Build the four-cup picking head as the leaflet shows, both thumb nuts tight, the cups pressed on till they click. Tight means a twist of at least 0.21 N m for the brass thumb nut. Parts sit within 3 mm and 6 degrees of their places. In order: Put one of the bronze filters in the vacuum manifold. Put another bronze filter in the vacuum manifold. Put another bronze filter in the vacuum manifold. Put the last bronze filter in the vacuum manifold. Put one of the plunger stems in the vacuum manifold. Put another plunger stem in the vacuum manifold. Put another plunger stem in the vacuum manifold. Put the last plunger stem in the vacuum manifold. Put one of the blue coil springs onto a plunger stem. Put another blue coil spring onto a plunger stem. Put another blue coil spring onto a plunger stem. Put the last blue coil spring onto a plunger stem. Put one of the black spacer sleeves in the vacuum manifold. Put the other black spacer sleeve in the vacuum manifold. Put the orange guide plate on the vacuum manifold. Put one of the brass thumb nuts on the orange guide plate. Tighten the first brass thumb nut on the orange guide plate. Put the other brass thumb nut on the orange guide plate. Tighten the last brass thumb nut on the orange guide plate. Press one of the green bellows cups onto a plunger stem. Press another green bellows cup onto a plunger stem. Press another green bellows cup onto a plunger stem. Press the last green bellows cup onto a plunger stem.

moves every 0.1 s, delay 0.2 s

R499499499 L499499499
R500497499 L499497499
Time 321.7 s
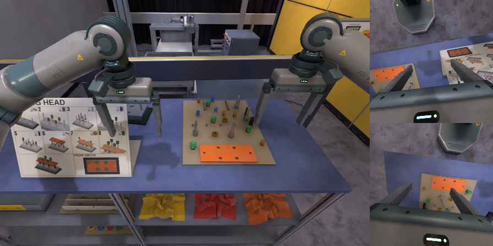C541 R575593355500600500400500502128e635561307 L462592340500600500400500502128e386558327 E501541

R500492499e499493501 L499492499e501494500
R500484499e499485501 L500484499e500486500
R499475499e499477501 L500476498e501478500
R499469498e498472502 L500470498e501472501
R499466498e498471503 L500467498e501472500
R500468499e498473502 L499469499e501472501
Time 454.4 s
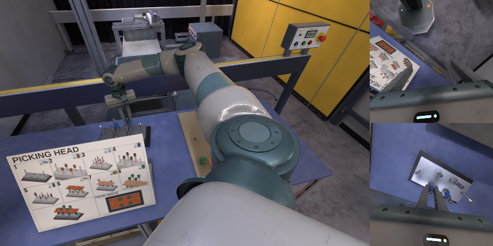C544 R426658409500600500409500458018e506564389 L383591246500600500454500411128e361557172 E438545

hold
hold
R500499498
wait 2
R500499499500500500517
hold
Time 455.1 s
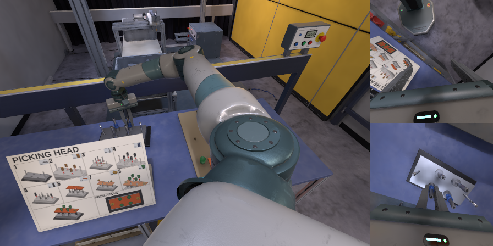C544 R426662409500600500409500458018e505566389 L383591246500600500454500411128e361557172 E438545

hold
hold
R501494498
R501488498
R501475499
R501460499e503481502
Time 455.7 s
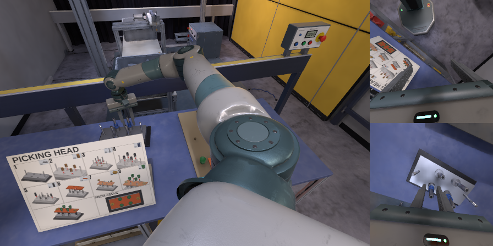C544 R426661409500600500409500458035e505566389 L383591246500600500454500411128e361557172 E438545

R504448501500501500500
R511444503500502500500
R524453509500506500500
R541468516500510500500
R553485522501513500500
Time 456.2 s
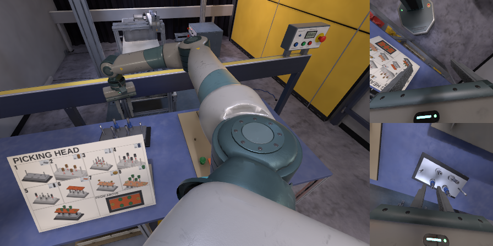C544 R428644410500600501409500459035e509559390 L383591246500600500454500411128e361558172 E438545

R560498525501514500500
R561505526501515500500
R561508527501515500500
R561508526501515500500
R561508526501515500500
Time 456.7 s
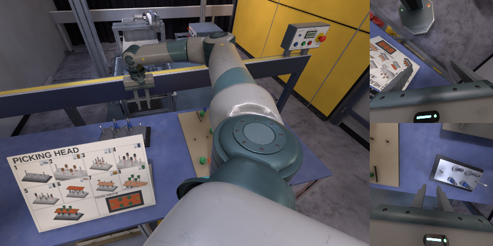C544 R450640420499600502403500477035e528556391 L383591246500600500454500411128e360558172 E438545

R562508526501515500500
R562508526501515500500
R562509526501516499500
R561509526502516499500
R561508526502515499500
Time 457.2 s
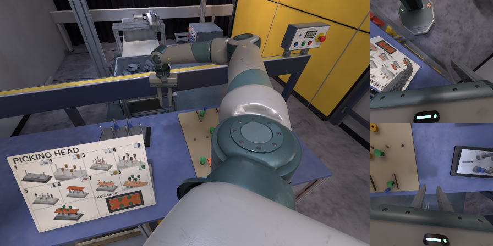C544 R476644432500600503400500500035e547557388 L383591246500600500454500411128e360558172 E438545

R561508526502515500500
R561508527501515500500
R562508526501515500500
R561509526502515500500
R562510526502515499500
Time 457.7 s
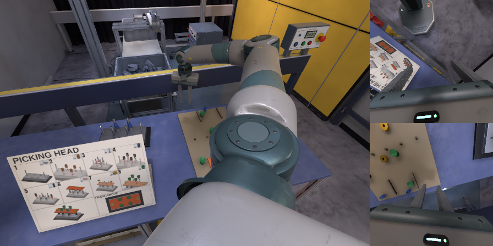C544 R502649443501600504403500522035e560556385 L383591246500600500454500411128e360558171 E438545

R558513525502514499500
R554519523501513499500
R542522517501510499500
R526522510501507500500
R512516504
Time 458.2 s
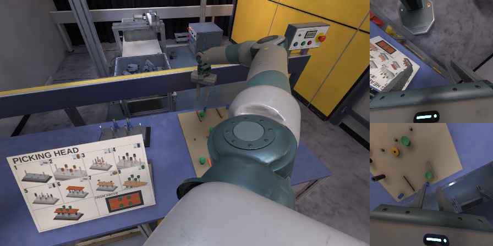C544 R527655454503600505409500542035e566556382 L382591246500600500454500411128e360558171 E438545

hold
R501502499
hold
hold
hold
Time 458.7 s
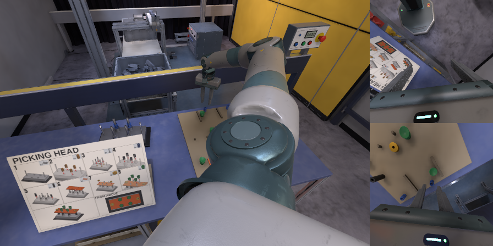C544 R531661456503600506411500546035e564558383 L382591246500600500454500411128e360558171 E438545

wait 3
R500505498
R500514499
R500528499
R500536499
R500533499
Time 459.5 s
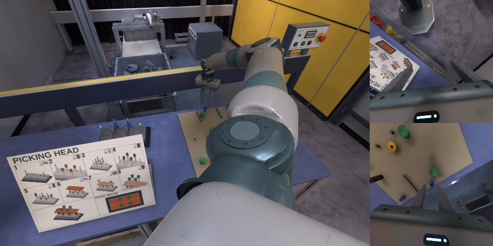C544 R531663457503600506411500546035e563558383 L382591246500600500454500411128e360558171 E438545

R500523499
R501511498
hold
hold
hold
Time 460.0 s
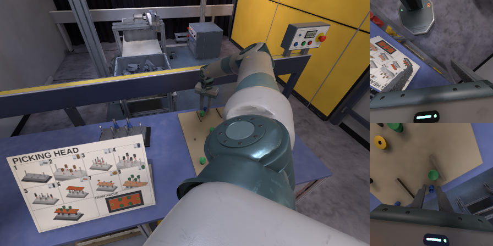C544 R531676456503600506411500546035e557563385 L382591246500600500454500411128e360558171 E438545

R500499499
hold
R500499499500500500465
hold
hold
hold
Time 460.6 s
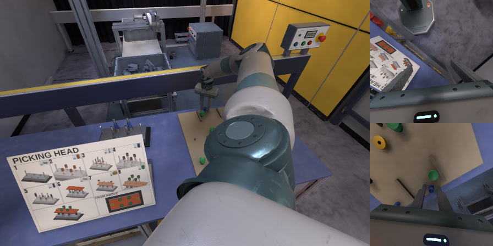C544 R531676456503600506411500546034e557563385 L382591246500600500454500411128e360558171 E438545

R500494498
R500487498
R497473497501499500500
R493458495500498500500
R482451489500496500500
R469454482500493500500
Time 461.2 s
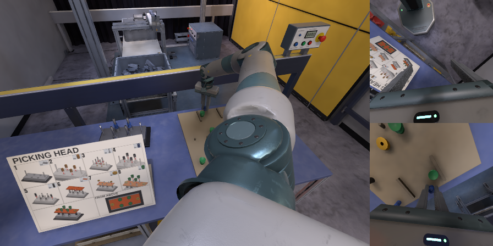C544 R531672456503600506411500546018e559562384 L382591246500600500454500411128e360558171 E438545

R463466479500492500500
R467479482500493500500
R478489488499495500500
R489495493
hold
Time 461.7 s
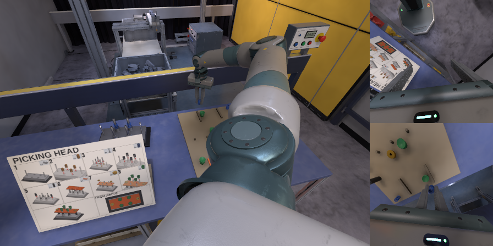C544 R521657451503600507408500539018e565556383 L382591246500600500454500411128e360558172 E438545

hold
hold
hold
R494497495501499500500
R486496492501497500500
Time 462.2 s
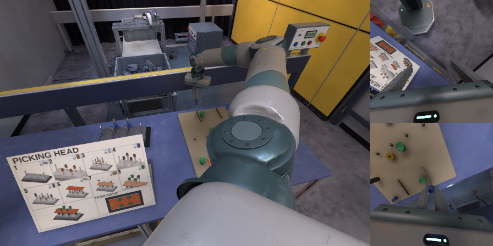C544 R517655449503600506407500536018e565556383 L382591246500600500454500411128e360558171 E438545

R472493484500494500500
R460491478500491500500
R450488472500489500500
R445488470500488500500
R442487468500488500500
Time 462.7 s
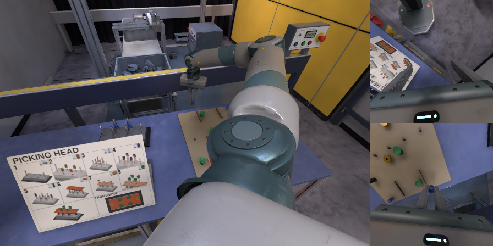C544 R509654445502600507405500530018e564557383 L382591246500600500454500411128e360558171 E438545

R442487468499488500500
R441487468499487500500e470502510
R442487468500487500500
R441487468500487501500
R442487467500487501500
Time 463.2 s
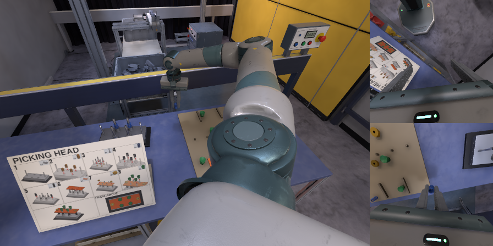C544 R485649432501600507401501513018e555558386 L383591246500600500454500411128e360558172 E438545

R442487468500487500500
R442487468500487500500
R442486468500488500500
R442487468500488500500e451499505
R442487467500487500500
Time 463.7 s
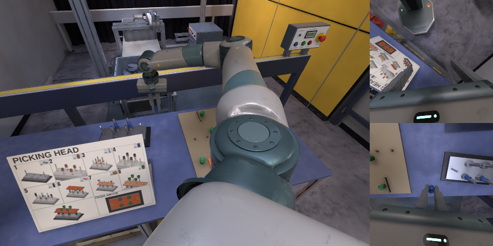C544 R460644419500600507400500493018e540559390 L383591246500600500454500411128e360557172 E438545

R442487467500487501500
R442487467500487501500
R442487468500487501500
R442489468500487500500
R443494469500488500500
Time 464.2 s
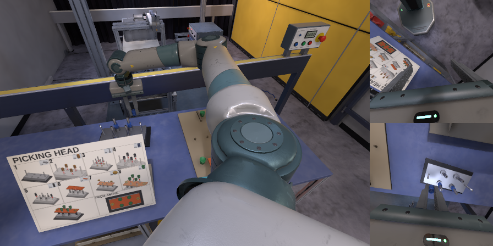C544 R435639406498600507403500475018e520558391 L383591246500600500454500411128e361557172 E438545

R453504474500490500500
R465513480500492501500
R481518488
R492516494501498501500
R499510498
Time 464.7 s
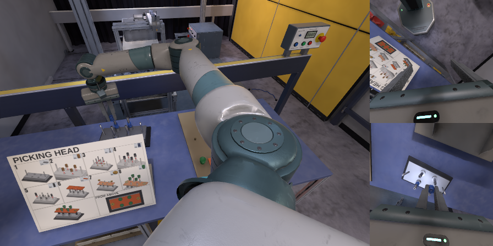C544 R413639395498600506409500459018e500560389 L383591246500600500454500411128e361557172 E438545

hold
R500501498500500500500
R500499498
hold
hold
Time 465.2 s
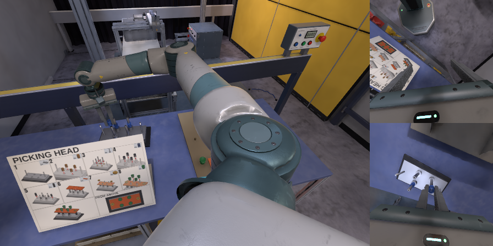C544 R411643393497600507409500458018e497562388 L383591246500600500454500411128e361557172 E438545

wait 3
R501502499
R501505499
R502508499
R501509499
R501512499
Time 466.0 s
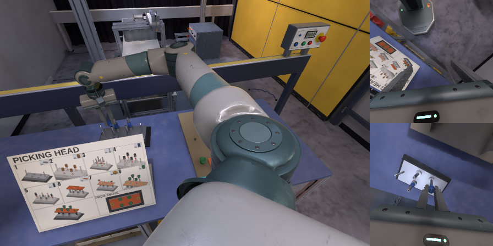C544 R411644393497600506409500458018e497563388 L383591246500600500454500411128e361557172 E438545

R501516499
R501524499
R501529499
R500529499
R501526499
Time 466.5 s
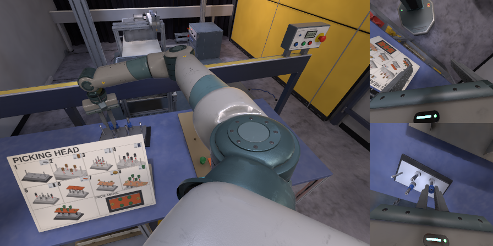C544 R411649393497600506409500458018e497566387 L383591246500600500454500411128e361557172 E438545

R501518499
R501511499
hold
hold
hold
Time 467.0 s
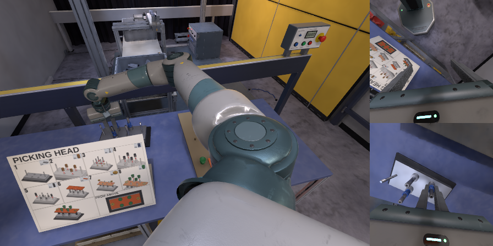C544 R411661394497600506409500458018e496571386 L383591246500600500454500411128e361557172 E438545

R501499499500500500517
hold
hold
hold
R500497498
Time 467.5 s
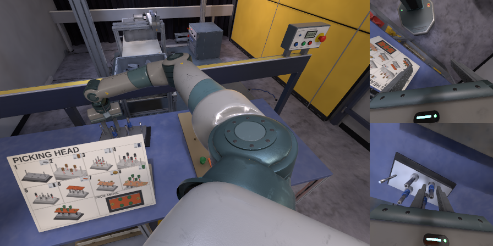C544 R411662394497600506409500458035e495571386 L383591246500600500454500411128e361557172 E438545

R500491498
R500482498e498489501
R501465499
R503451500
R513446505501502500500
R526450510501505500500
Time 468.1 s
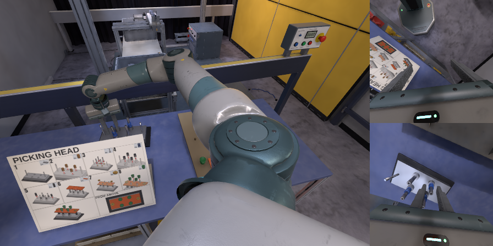C544 R411655393497600507409500458035e496568387 L383591246500600500454500411128e361557172 E438545

R542466517501508500500
R554481523501510500500
R562495526502512500500
R564501528502512500500
R564504527502512500500
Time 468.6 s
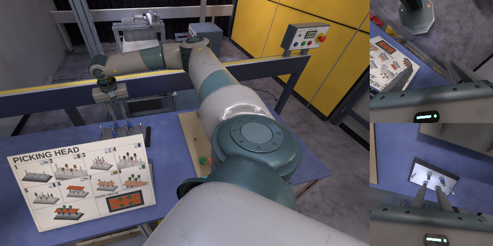C544 R425639400497600509406500466035e510560390 L383591246500600500454500411128e361557172 E438545

R564505527502512501500
R564505527503512500500
R565505527503512500500
R564504527502512500500
R565505527502513500500
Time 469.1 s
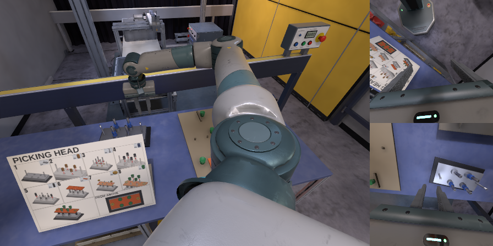C544 R452641412498599513401500484035e535559391 L383591246500600500454500411128e361557172 E438545

R565505527502513500500
R565505527503512500500
R564505527503512500500
R564504527503512499500
R564504527503512499500
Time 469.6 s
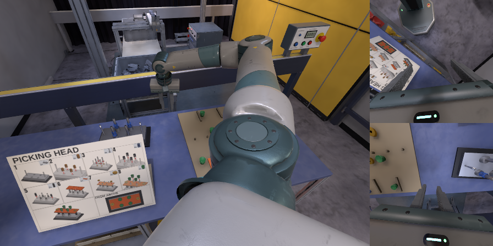C544 R477644423500599515400500500035e556557386 L383591246500600500454500411128e360557172 E438545

R565504527503512499500
R565505527503512499500
R565505527502513499500
R565504526502513499500
R565504527503512500500e521498488 Le501501501
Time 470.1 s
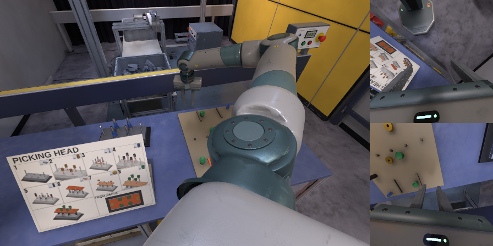C544 R507647437504598519402500520035e571554380 L382591246500600500454500411128e360558172 E438545

R565504527503512499500
R565504527503512499500
R565505526503512499500
R565505526503512499500
R565505526503512499500
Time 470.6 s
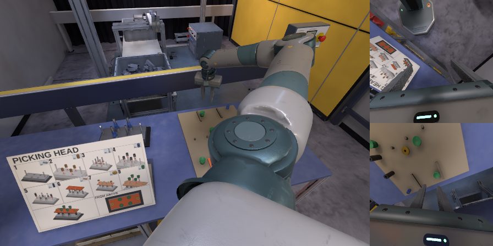C544 R534649449509597521407500537035e580552375 L382591246500600500454500411128e360558172 E438545

R564506526503512498500
R561511525503512498500
R553517522502510498500
R538520515502507499500
R521519508
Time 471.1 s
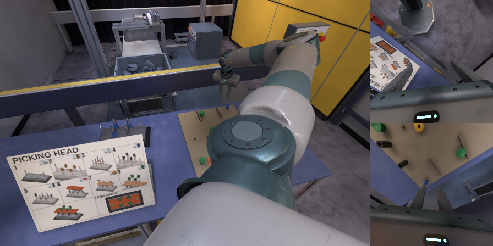C544 R558653459514597522414500552035e582551374 L382591246500600500454500411128e360558172 E438545

R508513502
hold
hold
hold
hold
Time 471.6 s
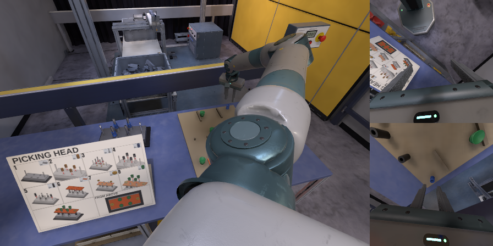C544 R569660463516596522418500557035e578553376 L382591246500600500454500411128e360558171 E438545

hold
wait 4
R500503499
R500509498500501500500
R499519498
R500527498
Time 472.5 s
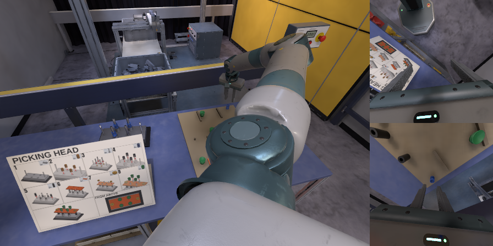C544 R568660463516596523418500557035e578553376 L382591246500600500454500411128e360558171 E438545

R500530499
R500528498
R500520498
R501512498
R501506498
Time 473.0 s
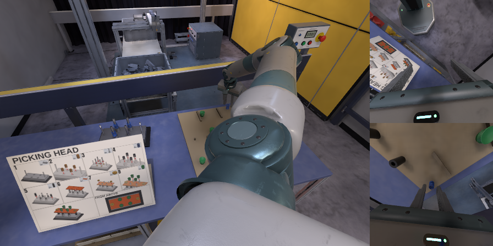C544 R568670463516596522418500558035e572557379 L382591246500600500454500411128e360558171 E438545

hold
R500499499
hold
hold
R500498499500500500465
hold
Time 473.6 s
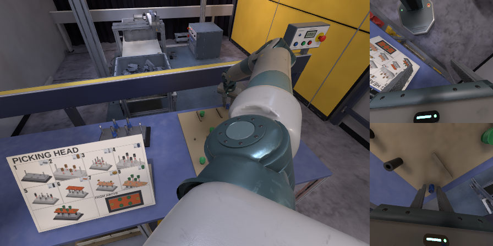C544 R568675463516596522418500558035e569559381 L382591246500600500454500411128e360558171 E438545

hold
hold
R501494498
R501487498
R498474497
R492459494500498500500e524487487
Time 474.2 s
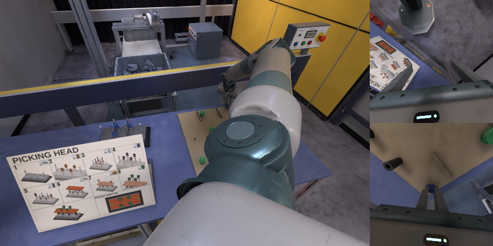C544 R568675463516596522418501557018e569558381 L382591246500600500454500411128e360558171 E438545

R481452489500496500500e528486484
R468455483500493500500e527489485
R462467481500492500500e518493490
R466480483500493500500e509497494
R476490489500495501500
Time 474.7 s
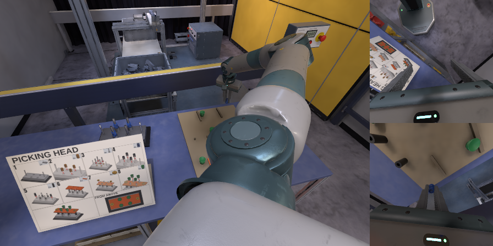C544 R563660460515596523416501554018e579553375 L382591246500600500454500411128e360557172 E438545

R488495494
hold
hold
hold
hold
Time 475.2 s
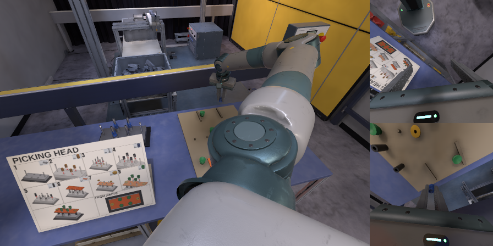C544 R553655456513596524412500548018e583552373 L382591246500600500454500411128e360558172 E438545

R494498495500499500500
R485496491500497500500
R470494484500493500500
R456491478500490500500
R445489473500488500500
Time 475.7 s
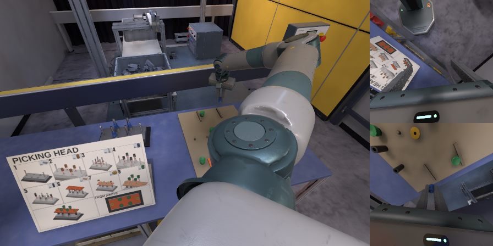C544 R551655455513596524412500547018e583552373 L382591246500600500454500411128e360558171 E438545

R440488470500487500500
R438488469500487500500
R437488469500487500500
R437489469500487500500
R437489469499486500500
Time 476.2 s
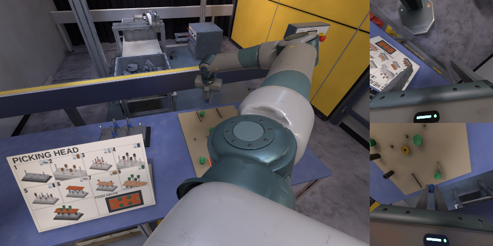C544 R529651445509596526405500532018e581551374 L382591246500600500454500411128e360558172 E438545

R438488468499486500500
R437488469500486500500
R437488468500487501500
R437488469500487501500
R438488468500487500500
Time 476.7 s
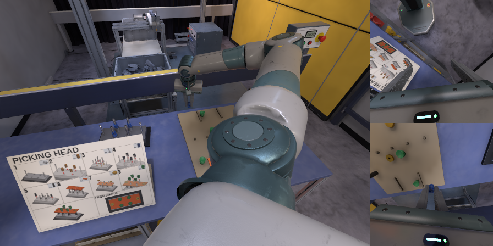C544 R502646432504596527401501512018e573553379 L382591246500600500454500411128e360558172 E438545

R437488468500486500500e459507517
R437488468500486500500e456504517
R437488469500486500500
R437488469500486501500
R437488468500487501500
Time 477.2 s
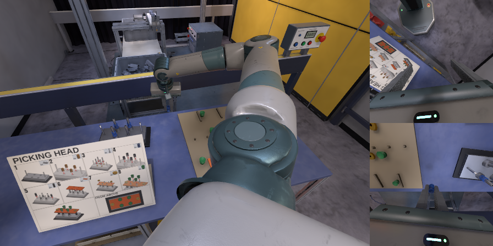C544 R475642419498596528400501492018e558557385 L383591246500600500454500411128e360558172 E438545

R437488468500487501500
R438488468500486500500
R437490468500486500500
R439494469500487500500
R448504473500489501500
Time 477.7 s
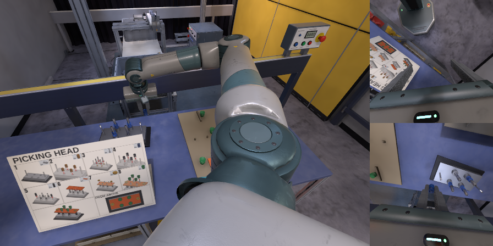C544 R448638406492596527404500473018e538558390 L383591246500600500454500411128e361558172 E438545

R460513478500491501500
R477518486
R490517493
R498510498
hold
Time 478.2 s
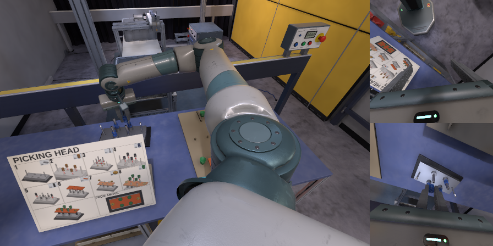C544 R428640396489596525409500458018e519561391 L383591246500600500454500411128e361558172 E438545

hold
hold
R500499498
hold
hold
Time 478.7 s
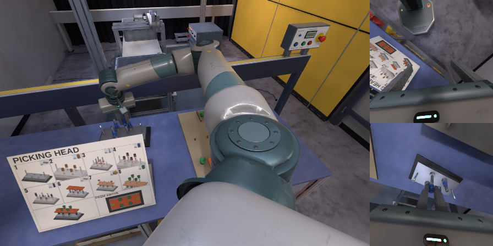C544 R427643396488596525409500458018e518562391 L383591246500600500454500411128e361558172 E438545

hold
R501501499
R501504499e496499500
R501506499
R501505499
R500505498
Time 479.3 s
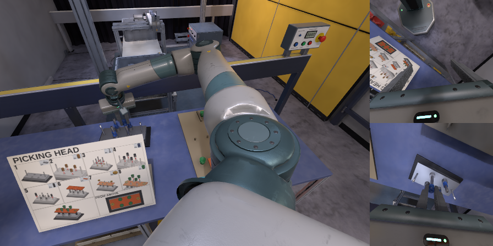C544 R427644396488596525409500458018e518562391 L383591246500600500454500411128e361558172 E438545

R501504498
hold
hold
R500499499
R500499499
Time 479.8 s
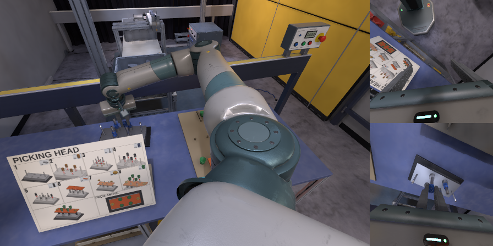C544 R427647396488596525409500458018e518562391 L383591246500600500454500411128e361558172 E438545

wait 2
R501505499
R501513499
R501523499
R500528499
R500529498
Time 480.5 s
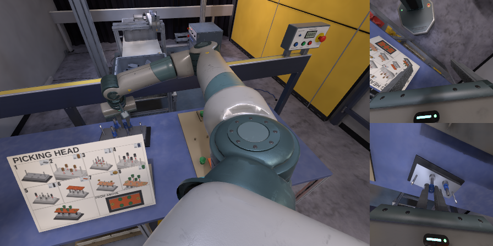C544 R427649396488596525409500458018e517563391 L383591246500600500454500411128e361558172 E438545

R500525498
R501518499
R501511499
hold
hold
